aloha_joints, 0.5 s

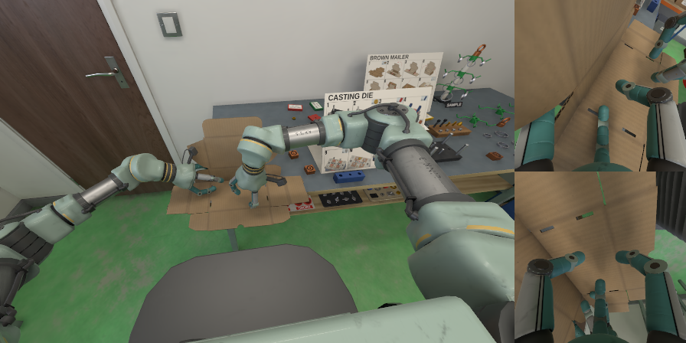R joints 87 23 -99 109 -128 89 112, 457 -31 50, 11 11 -99, -65 76 1, 53, tips 0 -34 146, 30 17 147, -30 17 147. L joints 55 43 -67 93 -94 53 -102, 545 84 37, 19 -78 -60, -55 -59 59, 50, tips 0 34 147, 31 -17 147, -28 -9 146. Torso joints 328. Base. Head -8 48. Camera 100 -10 561, 66 -9 -74, -14 -99 0
[0.961, 0.745, -1.168, 1.617, -1.644, 0.933, -1.785, 0.35, 0.000, 0.034, 0.147, 0.031, -0.017, 0.147, -0.028, -0.009, 0.146, 1.522, 0.395, -1.732, 1.911, -2.239, 1.551, 1.963, 0.37, 0.000, -0.034, 0.146, 0.030, 0.017, 0.147, -0.030, 0.017, 0.147, 0.328, 0.000, 0.000, 0.000, -0.140, 0.836]

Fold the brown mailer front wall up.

[0.917, 0.735, -1.159, 1.595, -1.622, 0.901, -1.837, 0.48, 0.000, 0.035, 0.147, 0.022, -0.014, 0.145, -0.050, -0.045, 0.146, 1.503, 0.457, -1.726, 2.060, -2.338, 1.464, 1.958, 0.38, 0.000, -0.035, 0.146, 0.030, 0.017, 0.146, -0.030, 0.017, 0.146, 0.327, 0.000, 0.000, 0.000, -0.139, 0.836]
